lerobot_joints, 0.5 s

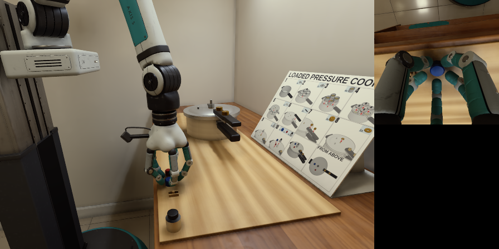R joints 44 54 107 0 19 -73, 403 -329 33, 0 0 -100, 88 48 0, 31, tips 0 -24 146, 24 -8 146, 14 19 146, -14 19 146, -24 -8 146. Torso joints 862. Base. Camera 375 -828 328, 16 94 -30, 98 -18 -4
{"j1.pos": 43.9, "j2.pos": 53.8, "j3.pos": 107.5, "j4.pos": 0.4, "j5.pos": 18.7, "j6.pos": -72.9, "grip.pos": 20, "thumb_x.pos": 0.0, "thumb_y.pos": -23.9, "thumb_z.pos": 146.2, "index_x.pos": 23.8, "index_y.pos": -7.6, "index_z.pos": 146.0, "middle_x.pos": 13.6, "middle_y.pos": 18.7, "middle_z.pos": 146.1, "ring_x.pos": -13.8, "ring_y.pos": 19.3, "ring_z.pos": 146.2, "little_x.pos": -23.8, "little_y.pos": -7.8, "little_z.pos": 145.8, "t1.pos": 861.7, "forward.pos": 0.0, "left.pos": 0.0, "turn_left.pos": 0.0}

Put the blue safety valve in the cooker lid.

{"j1.pos": 43.9, "j2.pos": 54.8, "j3.pos": 107.1, "j4.pos": 0.4, "j5.pos": 18.0, "j6.pos": -72.9, "grip.pos": 5, "thumb_x.pos": 0.0, "thumb_y.pos": -18.3, "thumb_z.pos": 147.0, "index_x.pos": 15.7, "index_y.pos": -4.7, "index_z.pos": 146.8, "middle_x.pos": 9.8, "middle_y.pos": 13.4, "middle_z.pos": 147.1, "ring_x.pos": -9.4, "ring_y.pos": 12.6, "ring_z.pos": 146.8, "little_x.pos": -16.3, "little_y.pos": -4.9, "little_z.pos": 146.7, "t1.pos": 861.7, "forward.pos": 0.0, "left.pos": 0.0, "turn_left.pos": 0.0}
